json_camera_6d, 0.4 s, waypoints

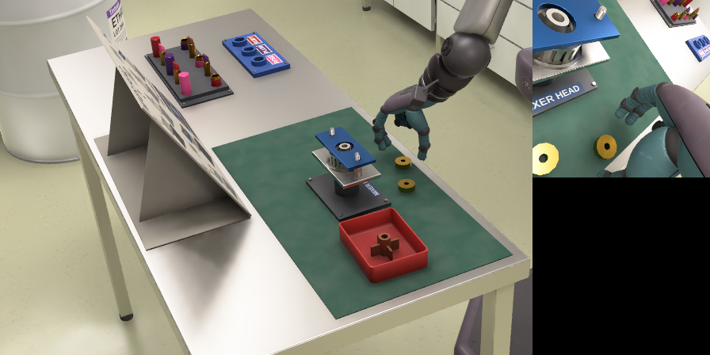R 247 -54 1605, 10 83 55, -77 -28 57, 63, tips 15 8 124, 24 85 125, 6 85 125, -10 40 66, -22 39 60. Base. Camera 903, -10 -83 -55
{"arm": {"position": [0.247, -0.054, 1.605], "rotation": [-0.627, 0.482, -0.612, -0.772, -0.283, 0.569], "gripper": 0.063, "thumb": [0.015, 0.008, 0.124], "index": [0.024, 0.085, 0.125], "middle": [0.006, 0.085, 0.125], "ring": [-0.010, 0.040, 0.066], "little": [-0.022, 0.039, 0.060]}, "base": [0.000, 0.000, 0.000]}

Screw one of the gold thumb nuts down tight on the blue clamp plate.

{"arm": {"position": [0.249, -0.048, 1.610], "rotation": [-0.628, 0.481, -0.612, -0.771, -0.281, 0.571], "gripper": 0.063, "thumb": [0.015, 0.008, 0.124], "index": [0.024, 0.086, 0.125], "middle": [0.006, 0.086, 0.125], "ring": [-0.010, 0.040, 0.065], "little": [-0.021, 0.039, 0.060]}, "base": [0.000, 0.000, 0.000]}
